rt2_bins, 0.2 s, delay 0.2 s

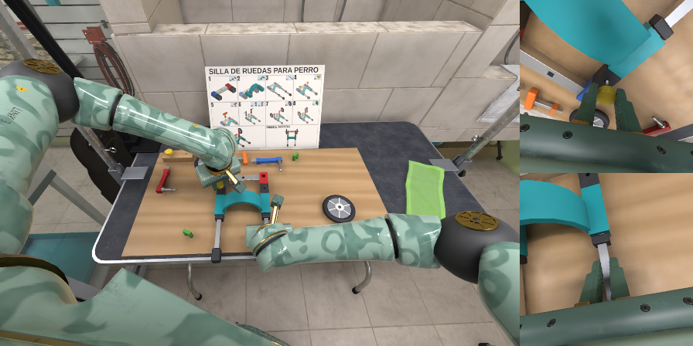R 390 111 29, 52 23 -82, 41 -91 0, 11. L 455 294 68, 15 22 -96, -79 61 1, 24. Base. Head 22 50. Camera 134 29 598, 59 24 -77, 38 -93 0

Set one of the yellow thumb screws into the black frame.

0 128 128 128 128 128 128 255 128 128 124 128 128 128 254 128 128 128 128 128
